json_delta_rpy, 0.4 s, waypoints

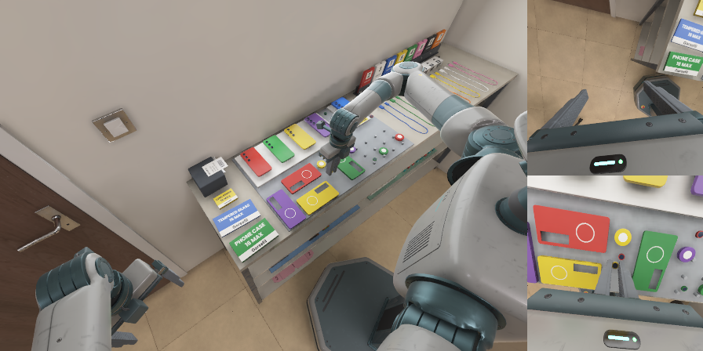R 434 -230 47, -1 0 -100, -33 -94 0, 15. L 541 482 253, 0 0 -100, 0 -100 0, 128. Base. Camera 270 375 866, 38 -43 -82, -81 -59 -6

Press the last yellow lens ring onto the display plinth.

{"right": {"position": {"x": 152.7, "y": -57.4, "z": 20.2}, "rotation": {"roll": -0.2, "pitch": -0.7, "yaw": -0.4}, "grip": 0.05}, "left": {"position": {"x": 0.4, "y": -0.4, "z": 0.0}, "rotation": {"roll": 0.1, "pitch": 0.0, "yaw": 0.0}}, "base": {"forward": 0.0, "left": -0.1, "turn_left": 0.0}}
